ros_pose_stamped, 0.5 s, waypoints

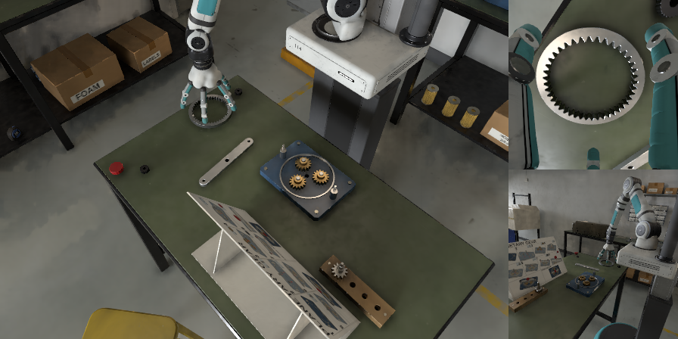R 386 -239 920, 0 1 -100, 20 98 1, 158, tips 0 -90 147, 86 -28 147, 53 73 147, -53 73 147, -86 -28 147. Base. Camera 901 598 1839, -38 -45 -81, -74 67 -3
pose: {position: {x: 0.3865, y: -0.2387, z: 0.9198}, orientation: {x: 0.103, y: 0.995, z: 0.005, w: 0.001}}
gripper: {position: 0.1581}
thumb: {thumb_x: 0.0000, thumb_y: -0.0896, thumb_z: 0.1468}
index: {index_x: 0.0861, index_y: -0.0281, index_z: 0.1470}
middle: {middle_x: 0.0530, middle_y: 0.0730, middle_z: 0.1471}
ring: {ring_x: -0.0530, ring_y: 0.0732, ring_z: 0.1469}
little: {little_x: -0.0858, little_y: -0.0277, little_z: 0.1469}
base: {forward: 0.0000, left: 0.0000, turn_left: 0.000}

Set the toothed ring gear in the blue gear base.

pose: {position: {x: 0.3874, y: -0.2419, z: 0.8814}, orientation: {x: 0.106, y: 0.994, z: 0.000, w: -0.001}}
thumb: {thumb_x: 0.0000, thumb_y: -0.0899, thumb_z: 0.1467}
index: {index_x: 0.0854, index_y: -0.0276, index_z: 0.1472}
middle: {middle_x: 0.0524, middle_y: 0.0720, middle_z: 0.1472}
ring: {ring_x: -0.0524, ring_y: 0.0721, ring_z: 0.1469}
little: {little_x: -0.0847, little_y: -0.0277, little_z: 0.1470}
